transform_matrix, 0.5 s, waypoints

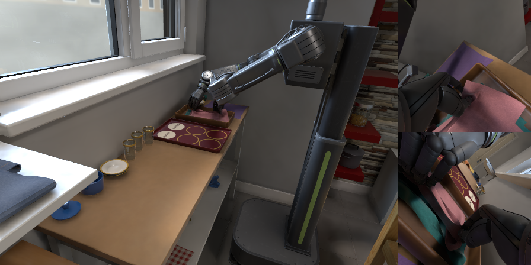R 569 -135 39, 24 15 -96, -3 99 15, 0, tips 16 40 100, 14 48 106, 4 31 101, -11 39 102, -23 40 92. L 422 -136 40, 5 7 -100, 0 100 7, 0, tips 17 -38 100, 17 -48 105, 3 -36 104, -11 -38 103, -23 -39 92. Base. Camera 114 1102 514, 29 -86 -43, -94 -34 5
right matrix: -0.971 -0.027 0.238 0.569 0.009 0.988 0.152 -0.135 -0.239 0.150 -0.959 0.039; gripper: 0.000; thumb: 0.016 0.040 0.100; index: 0.014 0.048 0.106; middle: 0.004 0.031 0.101; ring: -0.011 0.039 0.102; little: -0.023 0.040 0.092
left matrix: -0.999 -0.003 0.054 0.422 0.001 0.998 0.068 -0.136 -0.054 0.068 -0.996 0.040; gripper: 0.000; thumb: 0.017 -0.038 0.100; index: 0.017 -0.048 0.105; middle: 0.003 -0.036 0.104; ring: -0.011 -0.038 0.103; little: -0.023 -0.039 0.092
base: 0.000 0.000 0.000

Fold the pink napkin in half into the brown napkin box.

right matrix: -0.960 -0.139 0.244 0.569 -0.142 0.990 0.004 -0.097 -0.243 -0.031 -0.970 0.094; thumb: 0.015 0.048 0.097; index: 0.017 0.033 0.100; middle: 0.004 0.032 0.102; little: -0.023 0.041 0.092
left matrix: -0.999 -0.011 0.052 0.422 -0.011 1.000 0.006 -0.098 -0.052 0.006 -0.999 0.094; thumb: 0.015 -0.046 0.097; index: 0.017 -0.036 0.100; middle: 0.005 -0.031 0.101; little: -0.023 -0.040 0.092
